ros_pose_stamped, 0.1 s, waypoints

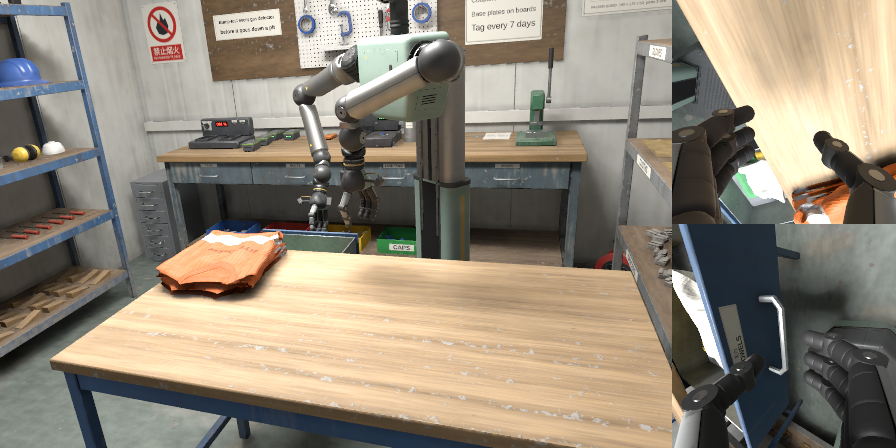R 296 -288 746, 43 38 -82, -62 -54 -57, 39, tips 0 -29 145, 23 27 147, 0 28 146, -23 27 147. L 420 260 964, 1 0 -100, 96 27 1, 60, tips 0 40 145, 23 -38 146, 0 -38 147, -23 -38 147. Base. Camera 1150 1486 1449, -45 -83 -33, -87 50 -8
right_pose: {position: {x: 0.2956, y: -0.2882, z: 0.7460}, orientation: {x: -0.870, y: 0.393, z: -0.122, w: 0.273}}
right_gripper: {position: 0.0389}
right_thumb: {thumb_x: 0.0000, thumb_y: -0.0287, thumb_z: 0.1449}
right_index: {index_x: 0.0230, index_y: 0.0274, index_z: 0.1467}
right_middle: {middle_x: 0.0000, middle_y: 0.0279, middle_z: 0.1464}
right_ring: {ring_x: -0.0230, ring_y: 0.0272, ring_z: 0.1466}
left_pose: {position: {x: 0.4201, y: 0.2605, z: 0.9640}, orientation: {x: 0.605, y: 0.796, z: 0.002, w: 0.002}}
left_gripper: {position: 0.0595}
left_thumb: {thumb_x: 0.0000, thumb_y: 0.0397, thumb_z: 0.1452}
left_index: {index_x: 0.0230, index_y: -0.0376, index_z: 0.1464}
left_middle: {middle_x: 0.0000, middle_y: -0.0375, middle_z: 0.1465}
left_ring: {ring_x: -0.0230, ring_y: -0.0377, ring_z: 0.1467}
base: {forward: 0.0000, left: 0.0000, turn_left: 0.000}

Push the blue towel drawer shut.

right_pose: {position: {x: 0.3030, y: -0.2791, z: 0.7323}, orientation: {x: -0.871, y: 0.392, z: -0.123, w: 0.270}}
right_gripper: {position: 0.0292}
right_thumb: {thumb_x: 0.0000, thumb_y: -0.0257, thumb_z: 0.1449}
right_index: {index_x: 0.0230, index_y: 0.0244, index_z: 0.1467}
right_middle: {middle_x: 0.0000, middle_y: 0.0249, middle_z: 0.1464}
right_ring: {ring_x: -0.0230, ring_y: 0.0242, ring_z: 0.1466}
left_pose: {position: {x: 0.4205, y: 0.2606, z: 0.9639}, orientation: {x: 0.603, y: 0.798, z: 0.000, w: 0.002}}
left_gripper: {position: 0.0599}
left_thumb: {thumb_x: 0.0000, thumb_y: 0.0395, thumb_z: 0.1452}
left_index: {index_x: 0.0230, index_y: -0.0373, index_z: 0.1465}
left_middle: {middle_x: 0.0000, middle_y: -0.0372, middle_z: 0.1466}
left_ring: {ring_x: -0.0230, ring_y: -0.0374, ring_z: 0.1468}
base: {forward: 0.0001, left: 0.0000, turn_left: 0.000}
